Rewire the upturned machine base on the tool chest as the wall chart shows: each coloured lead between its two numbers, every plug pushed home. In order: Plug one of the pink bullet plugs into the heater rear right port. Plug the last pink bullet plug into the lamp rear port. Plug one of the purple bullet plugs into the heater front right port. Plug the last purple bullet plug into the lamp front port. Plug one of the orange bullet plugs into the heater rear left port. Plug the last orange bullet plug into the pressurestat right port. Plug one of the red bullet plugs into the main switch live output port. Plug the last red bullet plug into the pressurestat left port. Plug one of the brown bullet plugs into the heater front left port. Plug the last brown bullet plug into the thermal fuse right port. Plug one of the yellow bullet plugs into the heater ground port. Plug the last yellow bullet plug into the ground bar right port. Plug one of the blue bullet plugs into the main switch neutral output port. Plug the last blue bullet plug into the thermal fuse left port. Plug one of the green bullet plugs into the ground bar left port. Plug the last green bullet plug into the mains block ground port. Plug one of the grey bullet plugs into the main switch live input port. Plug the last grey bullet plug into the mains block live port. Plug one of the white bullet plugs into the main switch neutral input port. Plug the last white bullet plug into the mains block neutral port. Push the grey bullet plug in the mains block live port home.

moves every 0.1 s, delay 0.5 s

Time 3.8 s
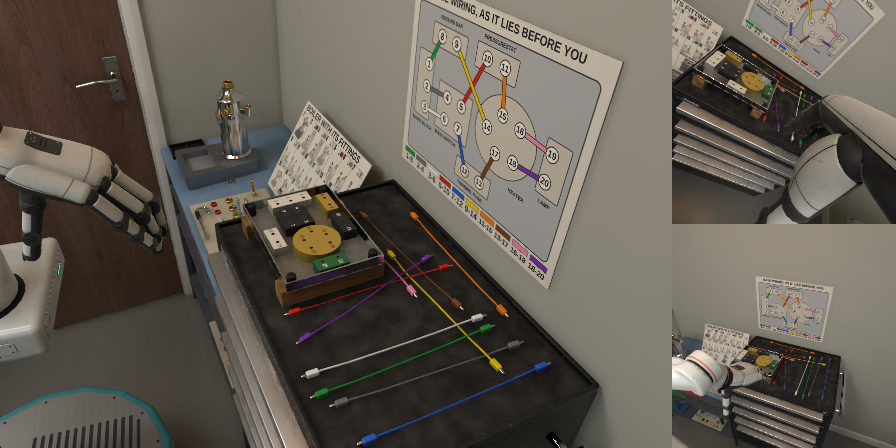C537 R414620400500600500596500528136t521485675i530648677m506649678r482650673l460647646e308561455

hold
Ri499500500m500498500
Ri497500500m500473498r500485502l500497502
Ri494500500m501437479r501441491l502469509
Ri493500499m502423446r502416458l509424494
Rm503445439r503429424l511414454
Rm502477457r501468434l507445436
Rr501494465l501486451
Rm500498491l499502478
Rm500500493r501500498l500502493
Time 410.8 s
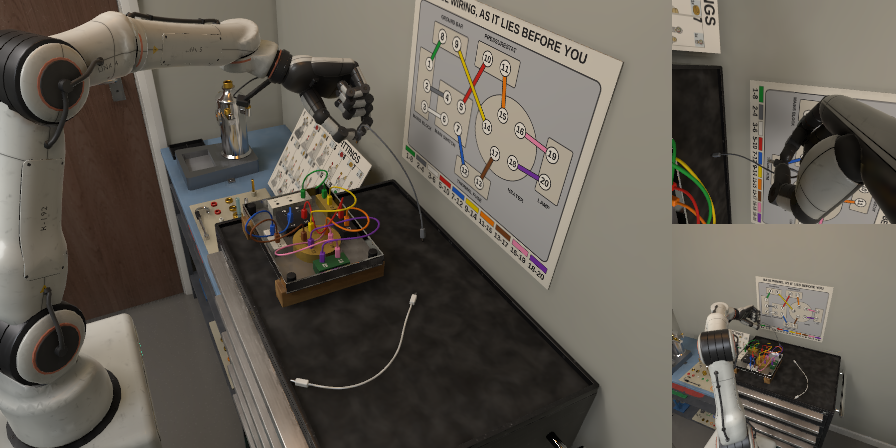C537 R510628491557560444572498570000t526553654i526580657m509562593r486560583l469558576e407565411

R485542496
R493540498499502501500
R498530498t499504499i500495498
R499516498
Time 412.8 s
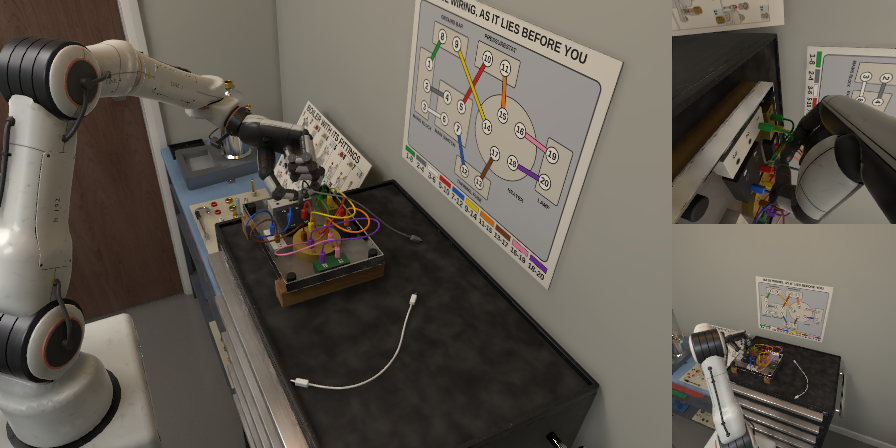C537 R482659483533560427591500541000t524553654i526580657m509562596r486559585l469558577e404571423

R499504498m500501496r500501497l500501497
R499502499r500501497l500501498
R499501500
R498501501t500505498m500500499r500501498
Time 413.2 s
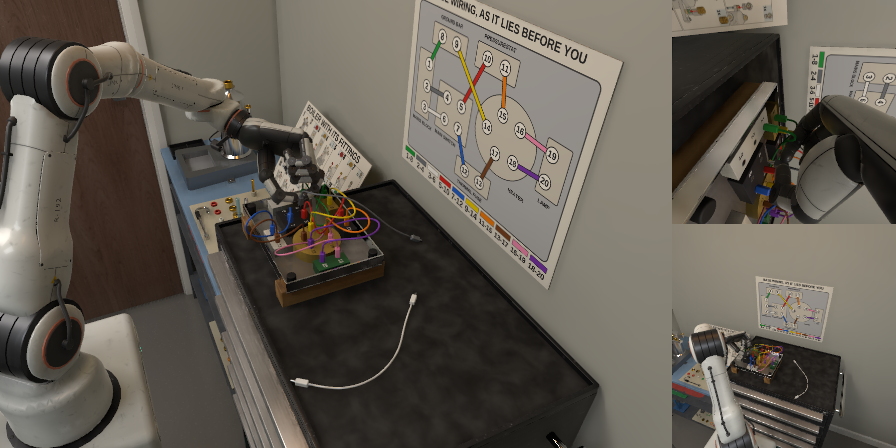C537 R482662483533560427591500541000t525553654i526580657m509562595r486559585l470557577e405571425

R497500501t500506498i501493497
R497501501t501507497i502492496
Rt502508496i502491495
R499501499t502509496i502490495
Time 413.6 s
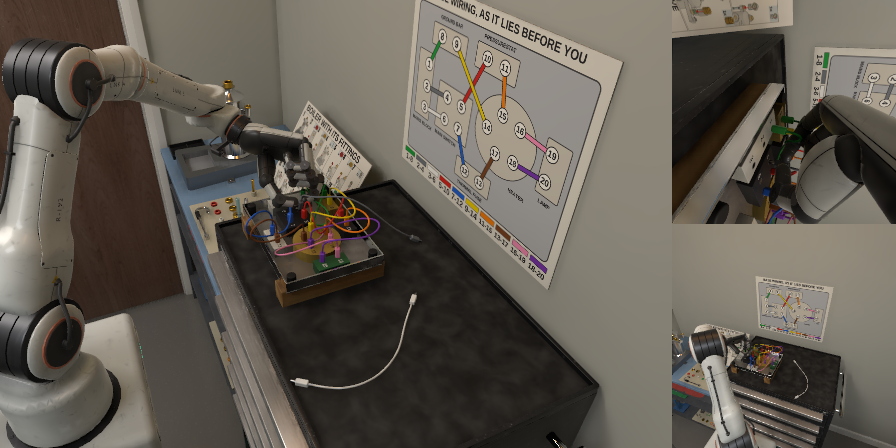C537 R482664483533560427591500541000t525553654i526579657m509563591r486560581l469558574e405572425

R499501499t502510495i502489494
hold
hold
hold
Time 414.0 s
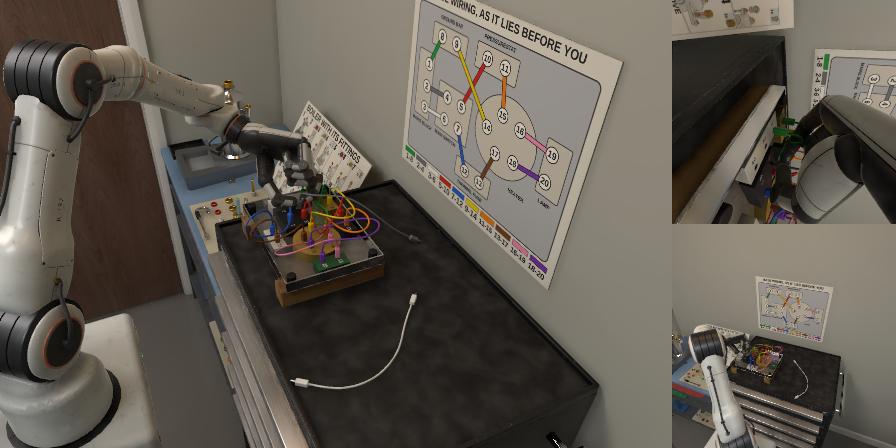C537 R481664484533560427591500541000t524554654i526579657m509564589r486561579l468559573e405572426

hold
hold
R499502497
R498504497t503515493i503484491m500500501r500500501
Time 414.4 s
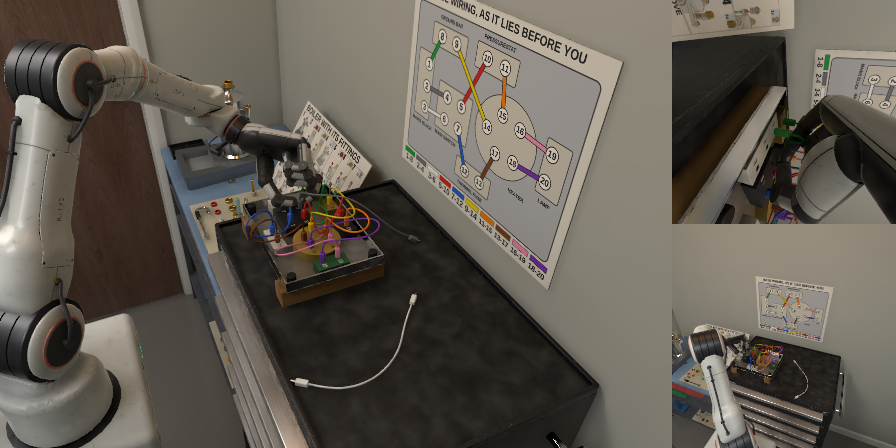C537 R481664484533560427591499541000t524554654i526579657m509564589r486561579l468559573e405572426

R497506497t503520489i504479487
R497507497t503521489m500501500r500501500
R498507497
R500506496
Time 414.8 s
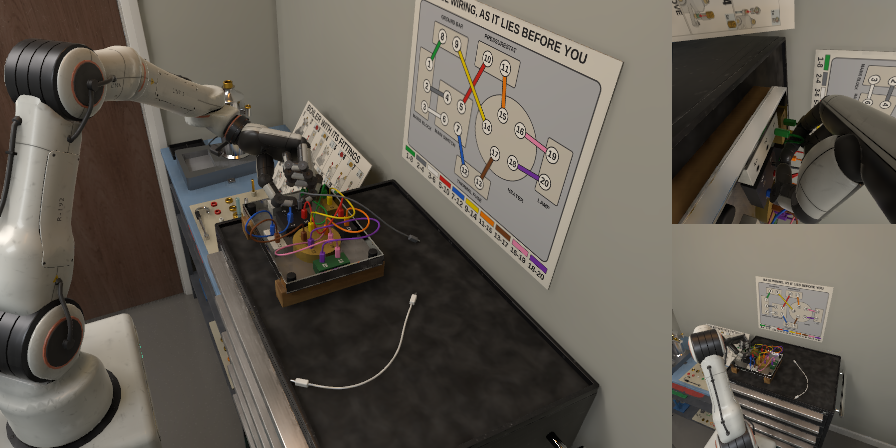C537 R481665484533560427591499541000t524554654i526579657m509564589r486561579l468559572e405572426

R500505496i505478486
R499504496
R498502496
R498500497
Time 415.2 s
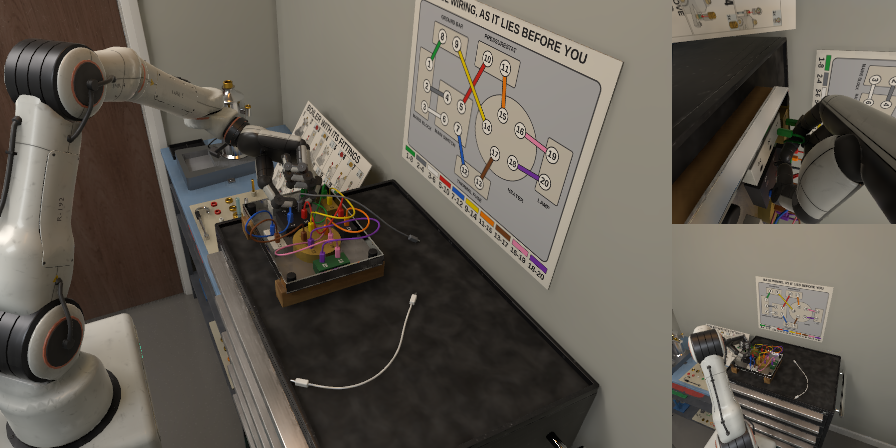C537 R480666484534561428591499542000t522555654i526580657m509564590r486561580l469559573e405573427

hold
hold
hold
R499495497
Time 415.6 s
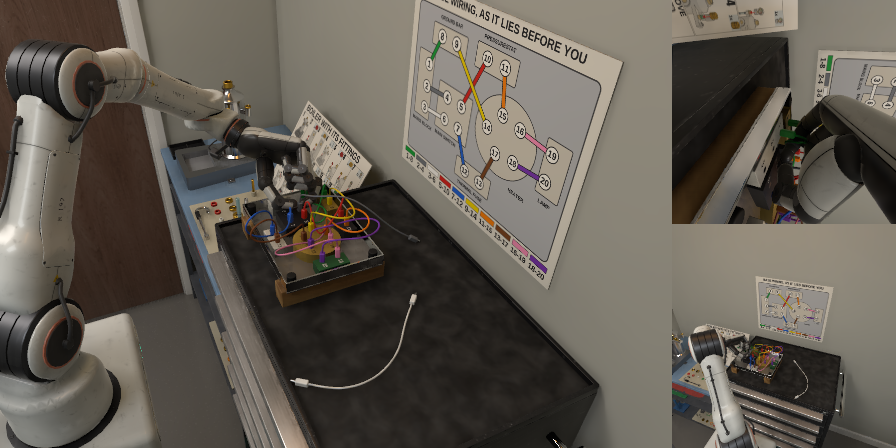C537 R481667484534561428591499541000t521555654i526580657m509564589r486561580l469559573e405573427

R499490497
R499486497
R499484498500500500500t504522487i505478486
R499488499
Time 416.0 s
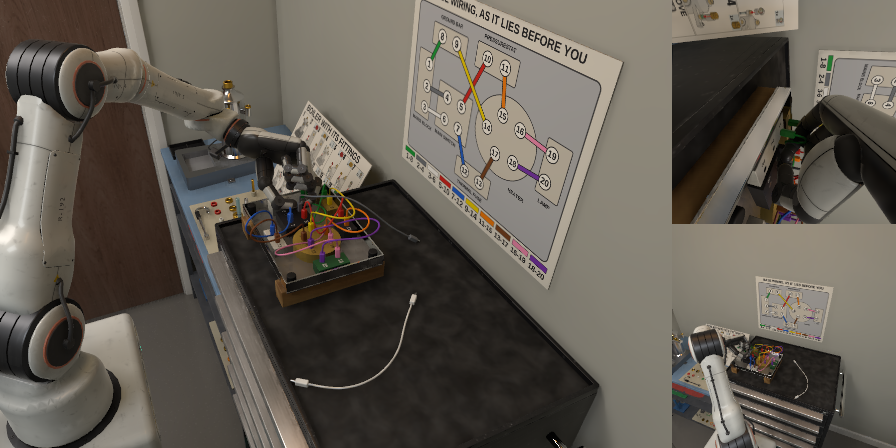C537 R480667484533560428591499541000t522555654i526580657m509564589r486561580l469559573e405573427

Rt503518490i504481489m500500499r499500499l501501499
Rt502514493i503485492m500500497r499501497l500501498
Rt501510495i502488494m500500498
R500499498501500500500i502489494r500500499
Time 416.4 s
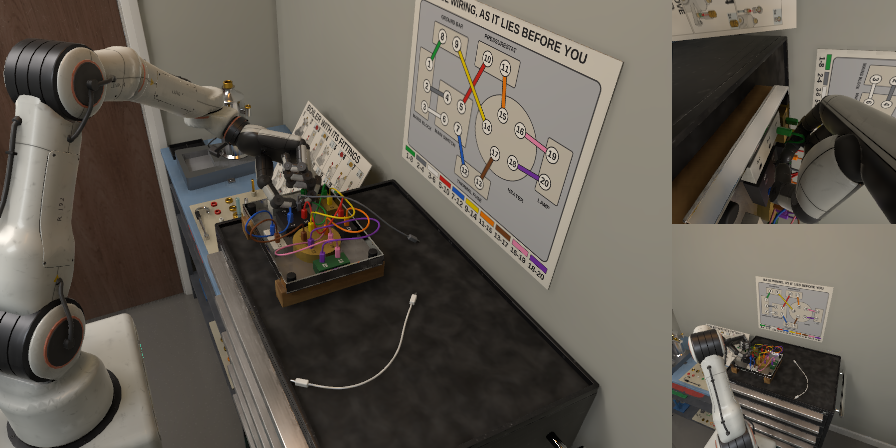C537 R480664484533560427591500541000t525554655i526579657m509564589r486561580l469559573e404572426

R501500497505500502500t501509496i502490495m500500501l501499501
R502501497509500504500t501508496i502491496r500500501
R501503497508500503500
R500504498t502509496i502491495m500500501
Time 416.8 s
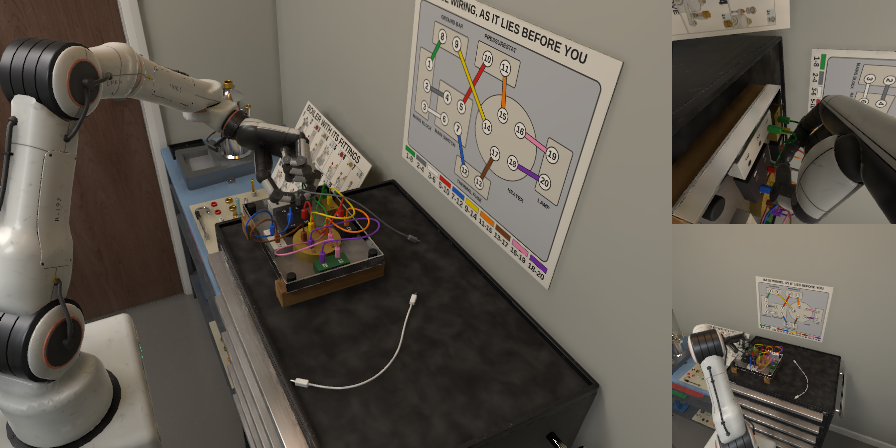C537 R480662484533560427591500541000t524554655i526579657m509564588r485562579l469560572e404571425

R500503499t501508497i501492496
R500502499t502506497i501493496
R499501500
R498501500
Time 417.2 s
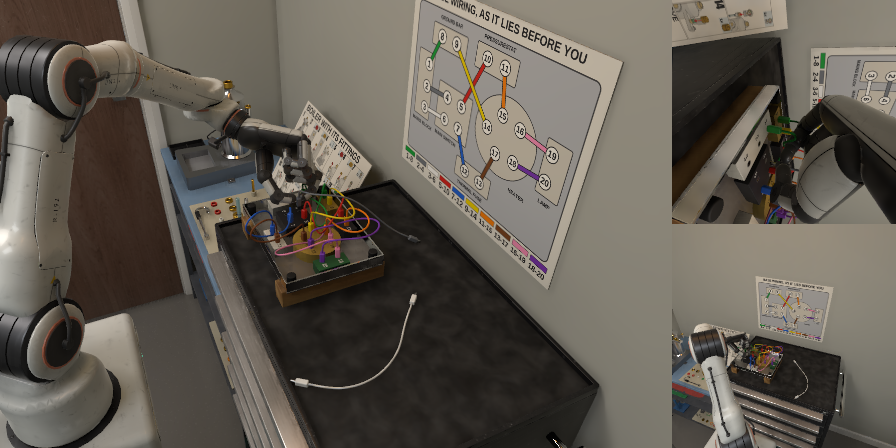C537 R481662484531566431591500541000t524554655i526579657m509564588r486561578l468559571e404570422

R497501501t501506497
R498501501t501507497
R498501500t501508496i501492495
R499501499t501509496i501491495
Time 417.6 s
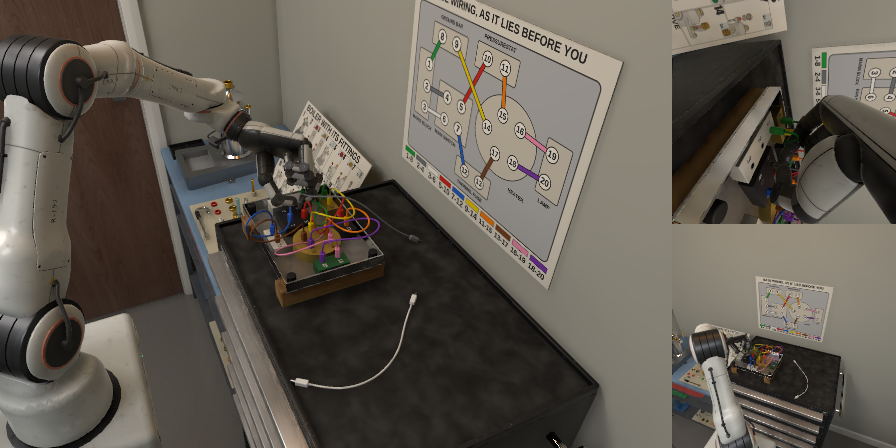C537 R481664484530568434591499541000t524554655i526579658m509564589r486562579l468559572e404569421

R499501499t502510495i502490494
Rt502511495i502488494
hold
hold
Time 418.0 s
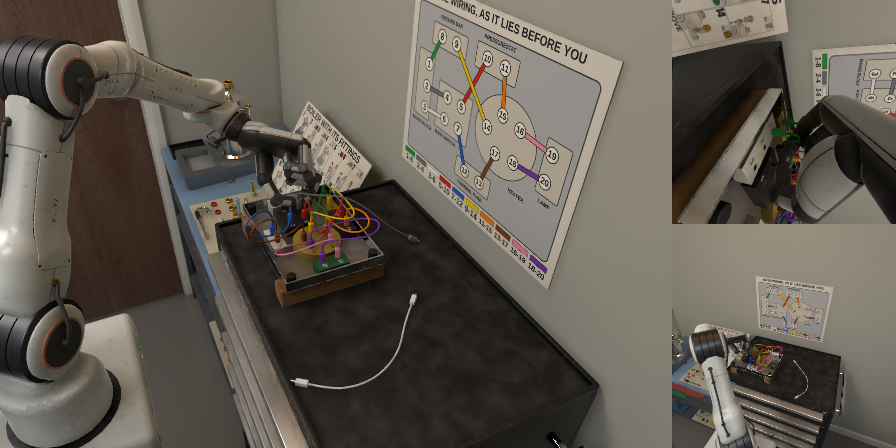C537 R480665485531568434591499541000t524554655i526579658m509564589r486562579l468559572e404570422

R499502498t502512494
hold
R500503497
R500504497
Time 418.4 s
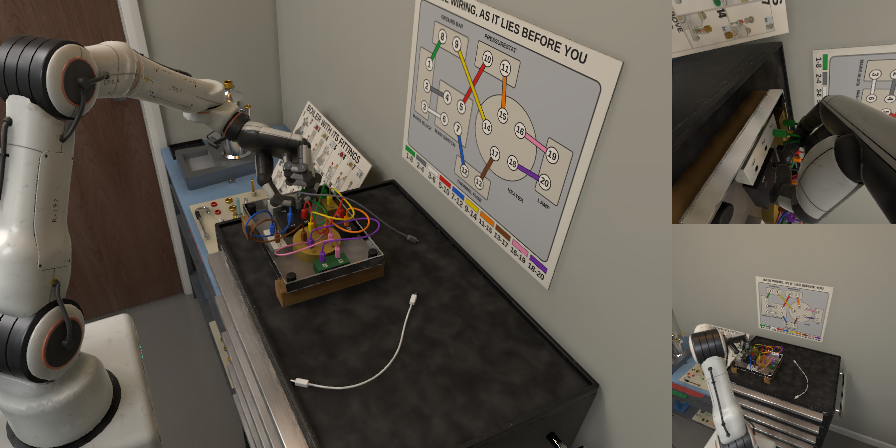C537 R480665485531568434591499541000t524554655i526579657m509564589r486562579l468559572e404570422

Rt502508496i502492495m500500503r500499502l501499502
Rt501501498i500500497m500498509r500497509l501498504
Rt501496500i500505499m500496512r500498509l501497511
Rt501495500m500498511r500497511l501498507
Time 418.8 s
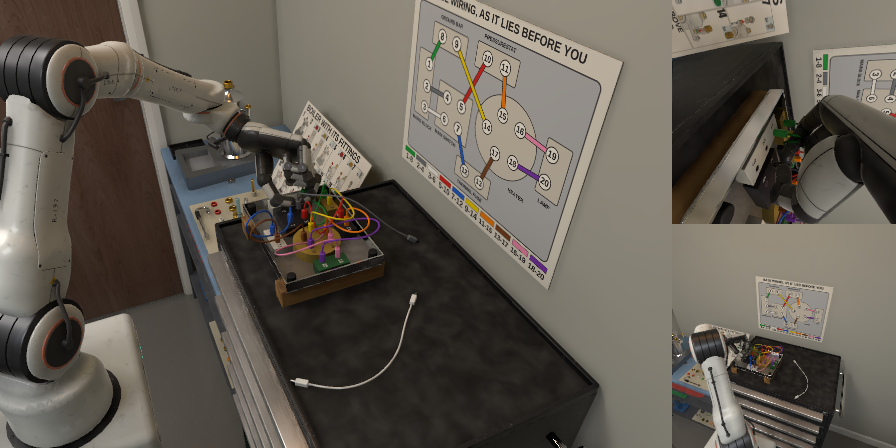C537 R480665485531568434591499541000t524554655i526579658m509564589r486562579l468559572e404570422

Rt500494501i499505501m500500507
Rt500497500m500500503l501500502
Rt500499500m499501503r500500502l501500502
Rl500500503
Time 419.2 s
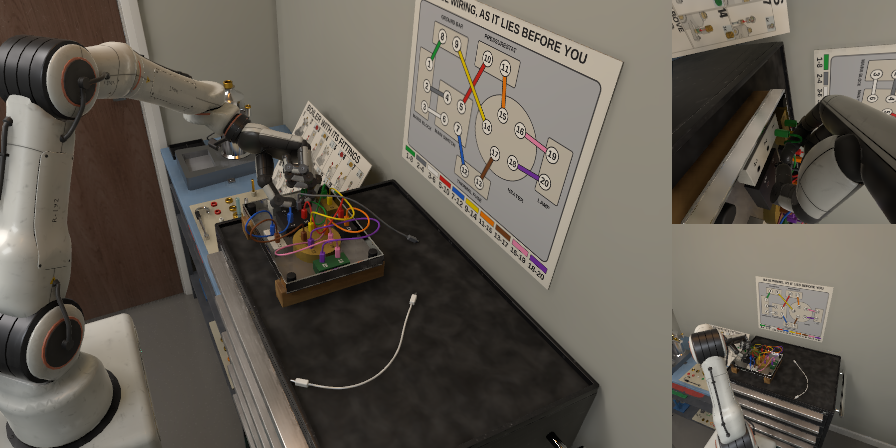C537 R480666485531568434591499541000t524554654i526580657m509564592r486560582l469558574e404570422

Rt500501500l500500502
Ri500499500
hold
hold
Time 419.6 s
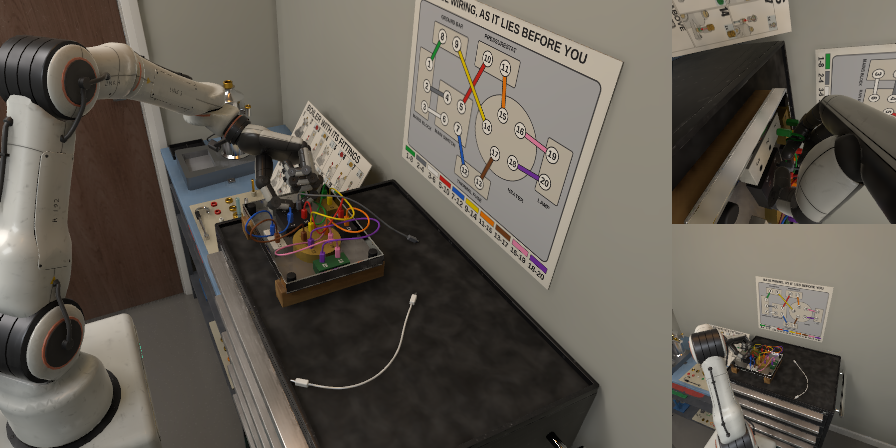C537 R480666485531568434591499541004t524548654i525586657m509561604r486557593l470556582e404570422

Ri500498499
R500498498
R502491494i500498499
R504485491
R504488492
Ri500499500
hold
Rt500502500i500497500
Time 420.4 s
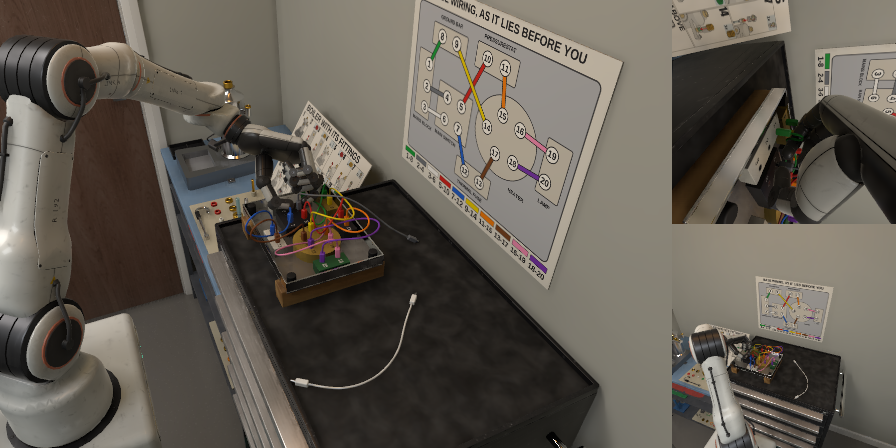C537 R480666484531568434591500541003t524549654i525585657m508562605r486557594l469556584e404570422

R499499499t500504500i500495500
Rt500504500
Rt500504500i501495500
Rt500503500i501494499
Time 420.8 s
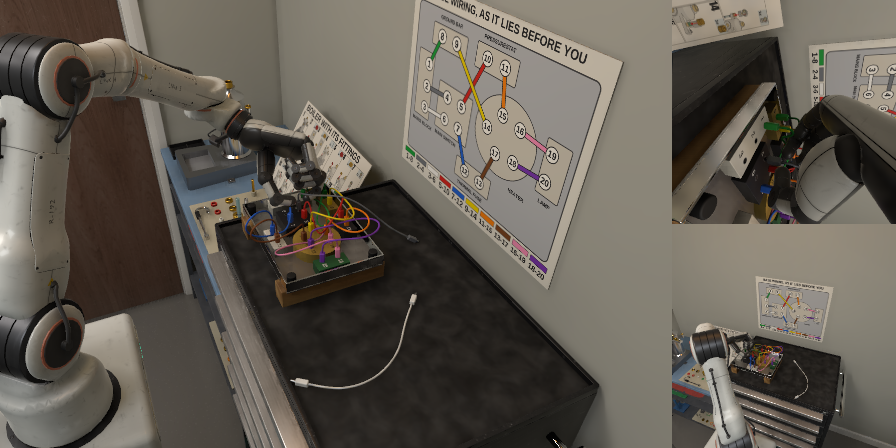C537 R481662482530568434591500541003t524549654i525585657m508562605r486557594l469556584e404568419

Rt500498500
Rt500502498i501496497m500500499r500500499
Rt502512494i503488493m500500496r500500496l501500497
Rt503520490i504483489m500500495l501501496
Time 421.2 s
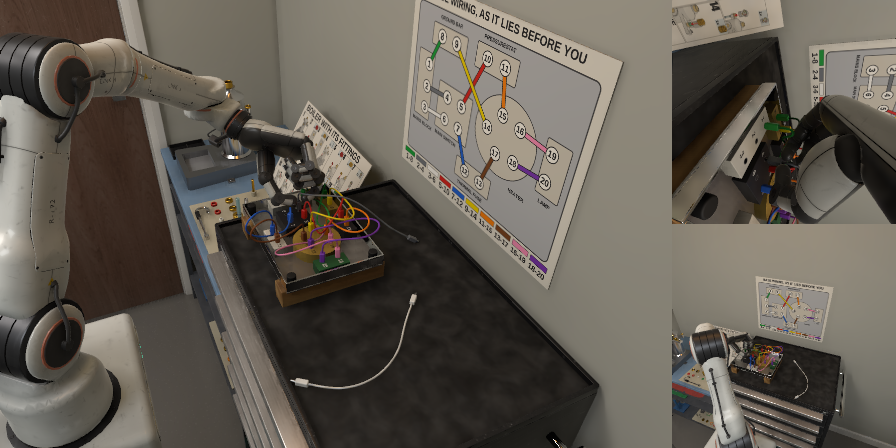C537 R481662482530568434591499541000t524553654i526582657m508562605r486557594l469556584e404568419

Rt503520490i503482489m500500495r500500496
Rm500500496r500500496l501501496
R500502499m500500496r500500496
R500504499i504482490m500500496r500501496l501501497
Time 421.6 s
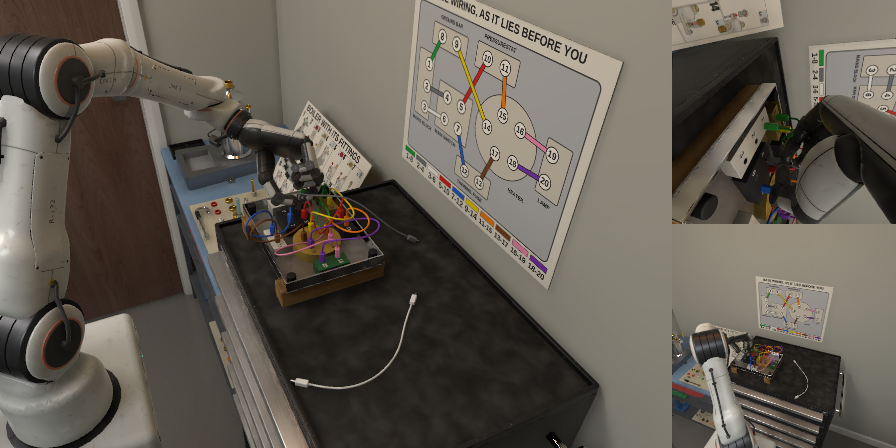C537 R481662482530568434591499541000t524553654i527578656m509562605r486557593l469556584e404568419

R501507498m500500496r500501496l500501497
R501509497m500500496r500501496l500501497
R500509498499500501500m500500496r500501496l500501497
R499508499t504520490m500501496l500501497
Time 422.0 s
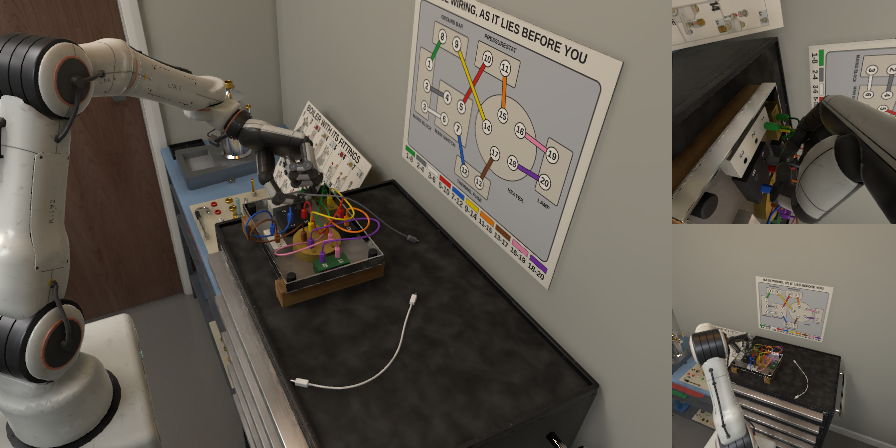C537 R481662482530568434591499541000t524555654i526577655m509562598r486557588l470557579e404568419

R498508498r499502498
R497508497m500502498r499502498
R498508497
R500508497
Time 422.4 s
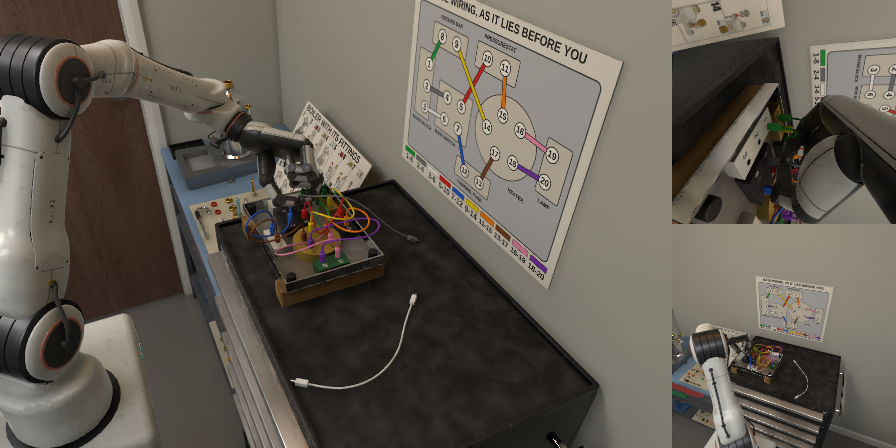C537 R481663482531569434591499541000t524555654i526576655m509562594r486558584l470558575e404568420

R500506497
R499504498
R499503498
hold
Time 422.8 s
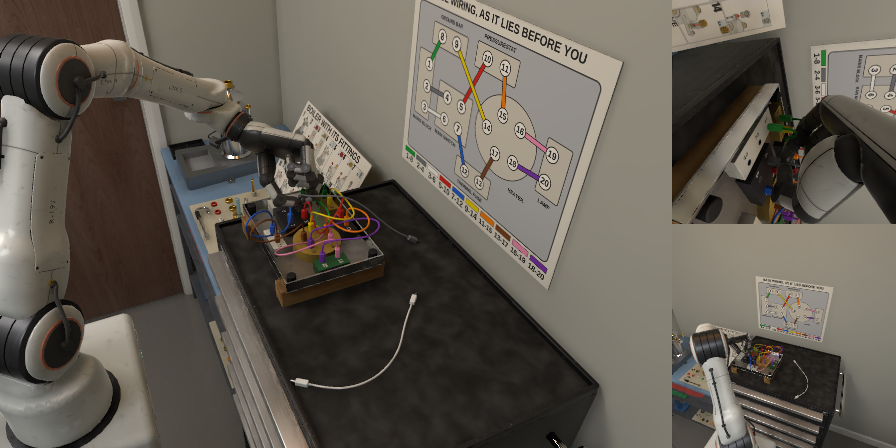C537 R481664482530569434591500541000t523555654i526577656m509564589r486560580l469559573e404569420

hold
Rt504518490i503484490m500499501r500501500l500500501
Rt503508495i502493496m500498506r500498503l500500503
Rt501497499i499504500m500498512r500498509l501498506
Rt500493501i498508501m500502511r500497512l501496510
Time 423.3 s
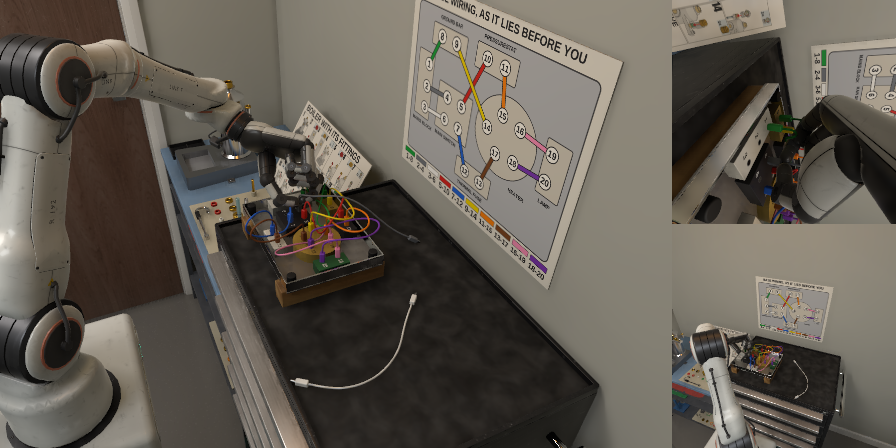C537 R482663482530569434591500541000t523555654i526577656m509564589r486560580l469559572e404569420

Rt501493501i498508501m500500509
Rt501494501i498506501m500500503r500500506l501499505
Rt500498500i498504500m500499502l501500502
Rm500499502r500500501
R499497499t500498500i499505500
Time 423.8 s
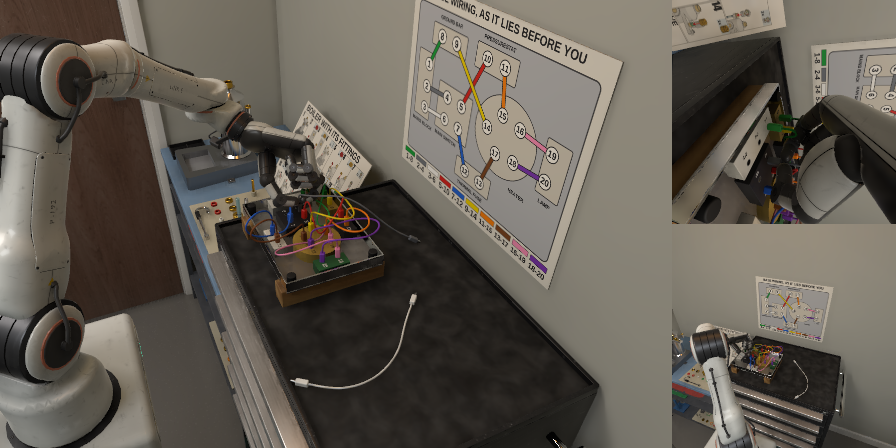C537 R482664482530569434591500541000t523554653i527579655m509562598r486558586l469558577e404569420

R499492500
R499486501500502500500
R499481502499506499500i500499500
R500479501498511499500t500502500i500495500
